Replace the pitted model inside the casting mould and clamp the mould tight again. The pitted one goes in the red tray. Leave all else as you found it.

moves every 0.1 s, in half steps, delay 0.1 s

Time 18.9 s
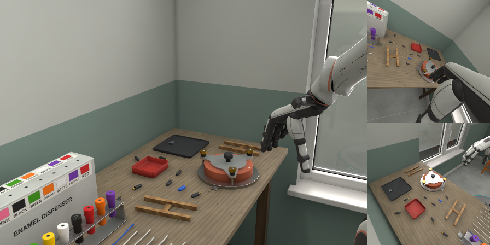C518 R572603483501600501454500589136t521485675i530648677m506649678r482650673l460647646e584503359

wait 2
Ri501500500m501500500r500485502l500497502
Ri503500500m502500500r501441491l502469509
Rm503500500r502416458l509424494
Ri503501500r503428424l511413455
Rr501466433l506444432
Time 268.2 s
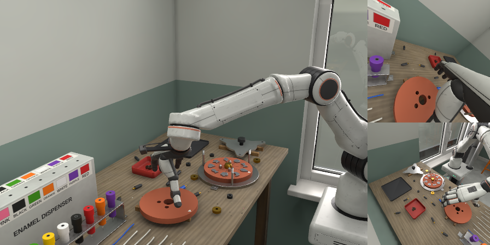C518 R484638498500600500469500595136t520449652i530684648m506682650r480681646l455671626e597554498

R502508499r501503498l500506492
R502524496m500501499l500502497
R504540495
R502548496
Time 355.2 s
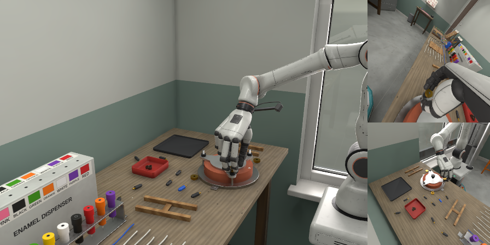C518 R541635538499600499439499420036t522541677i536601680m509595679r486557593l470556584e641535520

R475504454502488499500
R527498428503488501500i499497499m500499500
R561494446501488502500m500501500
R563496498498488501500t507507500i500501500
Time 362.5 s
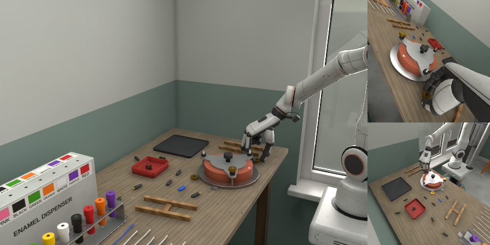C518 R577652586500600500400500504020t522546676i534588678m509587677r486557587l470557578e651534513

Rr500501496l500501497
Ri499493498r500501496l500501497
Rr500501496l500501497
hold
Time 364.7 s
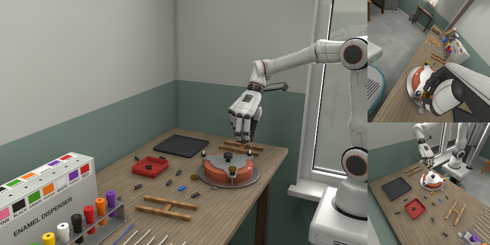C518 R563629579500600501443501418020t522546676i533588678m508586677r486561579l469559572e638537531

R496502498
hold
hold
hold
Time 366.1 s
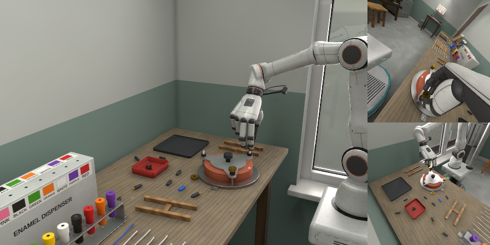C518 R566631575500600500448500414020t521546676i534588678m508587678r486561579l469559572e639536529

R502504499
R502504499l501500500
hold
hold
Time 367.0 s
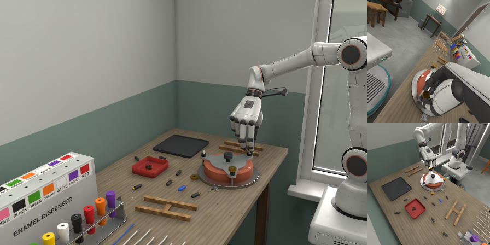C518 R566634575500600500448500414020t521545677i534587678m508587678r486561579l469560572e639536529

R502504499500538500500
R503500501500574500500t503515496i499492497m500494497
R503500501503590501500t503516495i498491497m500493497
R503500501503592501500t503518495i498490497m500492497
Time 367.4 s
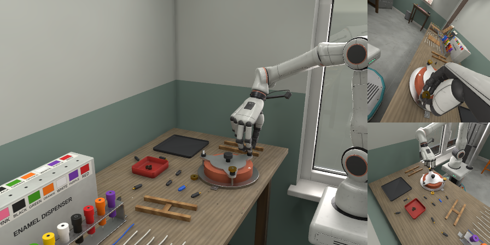C518 R566635575501600499421500439020t521546677i534587678m509587678r486561579l469560572e647534520

R503500501503586501500
R503500501504580502500
R503500501504558502500
R501500502504528502500
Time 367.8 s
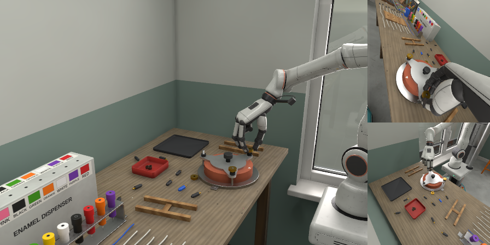C518 R566634575501600499401501489020t521546676i534588678m509587678r486561579l469560572e656535507

R501500502
hold
hold
R482502513500494500500t501509497i499494498m500496498
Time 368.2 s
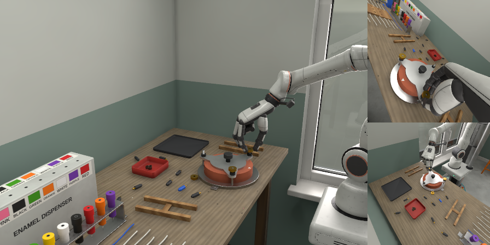C518 R566634575500600500400500502020t522546676i534588678m509587678r486561579l469560572e659535503

R467504515500490500500t500501500i500499500m500499500
R472502479500488500500t500501499i500503500m500504501
R494500439500488500500t500505499i501506501m500506502
R532500449499488503500t505508499i500505501m500505501
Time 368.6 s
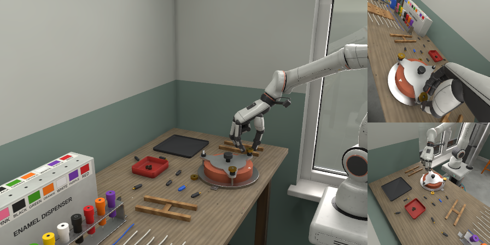C518 R563635573501600500400501494032t516533678i534587678m509586678r486561579l469560572e659535505

R556500497499486503500t504507499i500504500m500504500
R538498561498486501500t501498500i500504500m500504500r500497504l501498504
R499500598499488498500m500498498r500496505l500498504
R464504558498488497500i500501500m499490496r500497509l501497508
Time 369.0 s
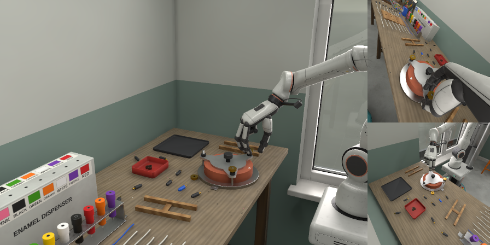C518 R569634575499600500401499484036t522541677i535598679m509600680r486559582l469558574e654534509

R449504484501488497500i497491499r500499506l500499505
R469500428502488499500i499496499m500499500l500500505
R506496420503488501500m500501501r500500503l500500502
R544498453499488503500t506507499i501500500r500500503l501500502
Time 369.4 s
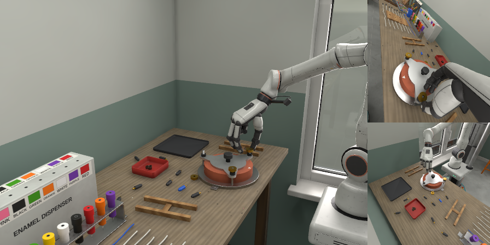C518 R563635572501600500403501476040t516532678i533592678m509592677r486557589l469557581e655534509

R558498508499486503500t504509498i500501500r500500503l501500502
R527498565498488501500t501502499r500500503l501500502
R484500595497488499500l500499502
R457504553498488497500t499498501m499489497
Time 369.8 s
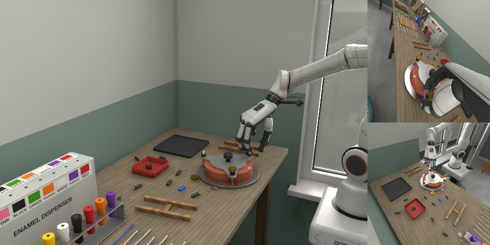C518 R569635576499600500406499467037t522541676i535598679m510601680r486557593l470557583e650534515

R450504483501488497500i498491499r500500501l500499501
R478498427502488499500i500495499m500499499
R519496417503486501500i500499500m500501500
R550496459499488503500t505506499l501500500
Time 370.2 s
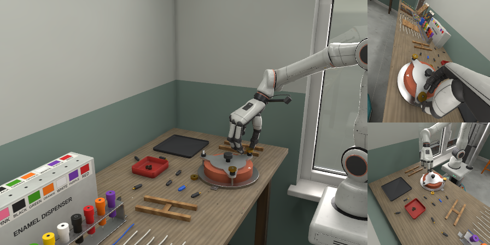C518 R563635572501600500409501458039t516532678i534592678m509592677r486557594l469556584e651534513

R559498514499488503500t505510498
R519500568497488499500t501503499
R466500592499486498500t500501500
R446504546501486497500t499499501m498489498
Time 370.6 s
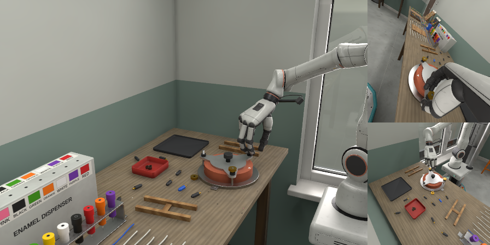C518 R569635576499600500414499449037t522541676i535597679m510601680r486557594l470556584e646534521

R456504472501488497500i498491498
R494498422500488500500t500499500i499495499m500499500
R534496424501488502500i500499500
R557498467499488503500t506506499
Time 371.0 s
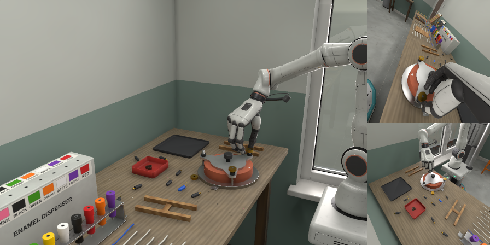C518 R562636573501600500418501442037t516534678i533592678m508592678r486557594l470556584e645535521

R553498527498488501500t505509499i500501500m500501500
R506498573497488499500t501502500i500501500
R452500584499488498500
R439504534501488497500t499499500m499489497
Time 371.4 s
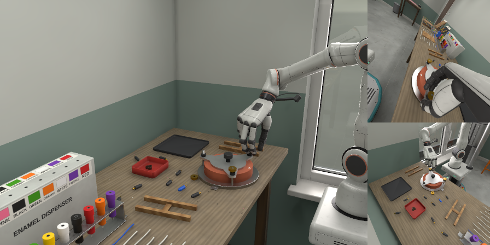C518 R568635577499600499425499434037t522541677i535598679m509600680r486557594l470556584e642535526

R463504461502488499500i498491499
R507498424503486501500i499495499m500499500
R548496435503486501500i500499500m500501500
R561498481498488501500t506507499
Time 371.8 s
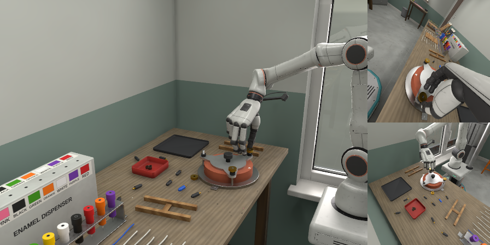C518 R564636571500600501432501427039t516532677i533592678m509592678r486557594l470556584e644535522

R550498533498488501500t505509499m500501500
R493498571497488499500t501502500
R436500572496488498500
R434504522501488497500t499499500m499490498
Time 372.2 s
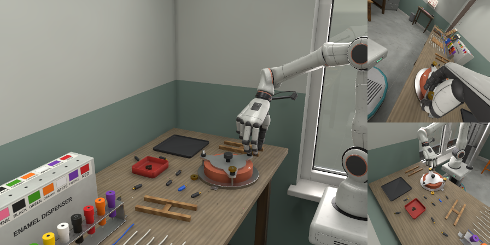C518 R568635577499600499439499421037t522541677i535597679m509600680r486557594l470556584e638537531

R470504457502488499500i498491498
R522498427503488501500m500499500
R557496443501488502500i500499500
R540498488t506507499i500501500
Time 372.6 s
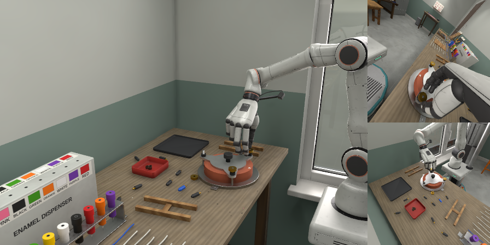C518 R565636571500600501447501415040t516531677i534592678m509593678r486557594l470556584e641535526

R501500537498498501500t504509499
R488502542t501502500
R494500517
Rt499499500
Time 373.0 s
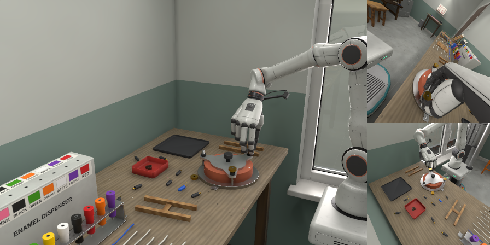C518 R566636575500600500449499414031t522541677i534593678m509593678r486557594l470556584e638536530

R502498499
hold
hold
R499478498t500497500i500502500m500503500
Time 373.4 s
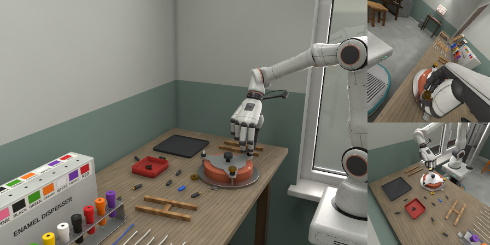C518 R567636575500600500449500414032t521540676i534593678m509593678r486557594l470556584e638536530

R492458498t500495500i500505500m500506500
R470454492m500505500
R446464483
R421476477
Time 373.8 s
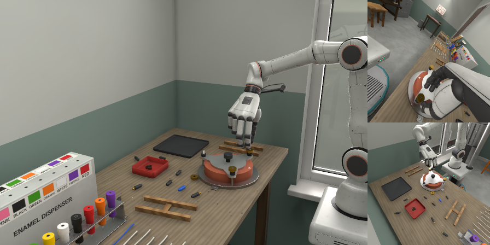C518 R560627573500600500449500414042t521535677i534598678m509598678r486557594l470556584e638536529

R406486474500498500500
R400496473
R399504471
R399510471
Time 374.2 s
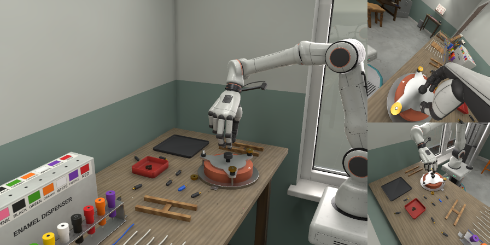C518 R539626567501600500450501414042t521535677i534598678m509598678r486557594l470556584e627540534

R399514471
R399522471
R405528472
R410536474500498504500
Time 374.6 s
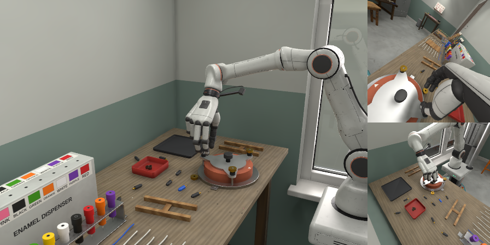C518 R517631561502600500450501414042t521535677i534598678m509598678r486557594l470556584e613546538

R420542478
R439548483
R458550488
R478540494
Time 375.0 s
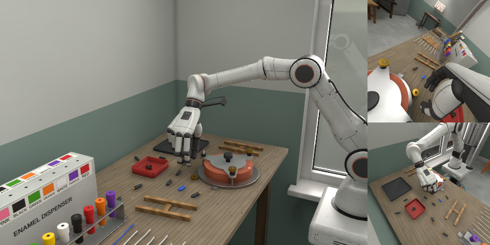C518 R503641557501600500451500413042t521535677i534598678m509598678r486557594l470556584e602553540

R493528500
R501512502
R503504501
hold
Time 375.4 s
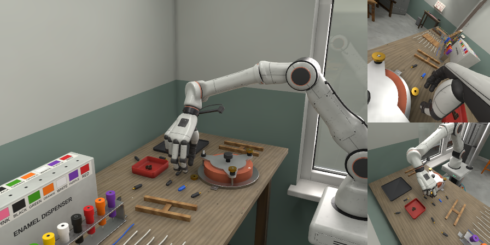C518 R501645557500600500450500413042t521535677i534598678m509598678r486557594l470556584e601554541

hold
hold
hold
hold
hold
hold
R503498501
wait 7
R511498498500476500500
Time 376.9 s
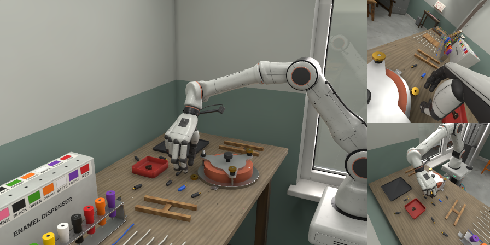C518 R501645557500600500450500413042t521535677i534598678m509598678r486557594l470556584e601554541

R519498496500452500500
R519498493500442500500
R521498492499442498500
R519498493499444498500
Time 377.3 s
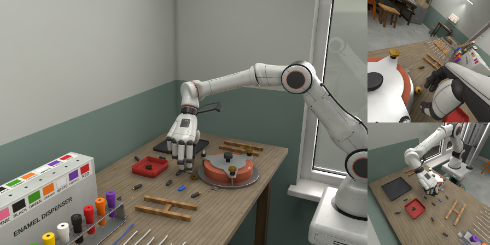C518 R505644556499600500482500402042t521535677i534598678m509598678r486557594l470556584e595560543

R516498495499452498500
R511498496501472497500
R505500497501490497500
hold
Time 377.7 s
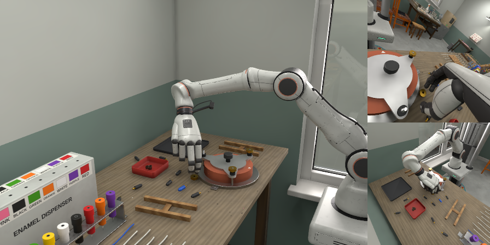C518 R507644555499600500510500400042t521535677i534598678m509598678r486557594l470556584e591564543

R502498499499500498500
hold
R503498501
hold
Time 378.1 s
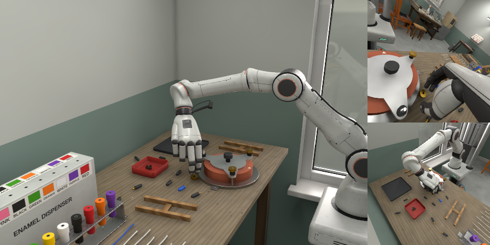C518 R507645555500600500510500401042t521535677i534598678m509598678r486557594l470556584e591564543

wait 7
R506510487
R509524476
R509532481
R506532494
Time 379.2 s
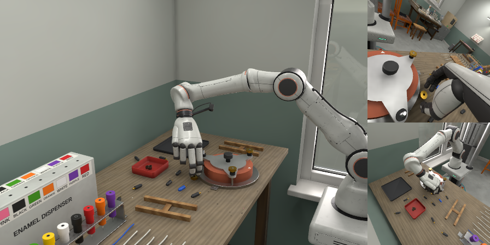C518 R508648552500600500510500401042t521535677i534598678m509598678r486557594l470556584e591563542

R503520501
R503506501
hold
hold
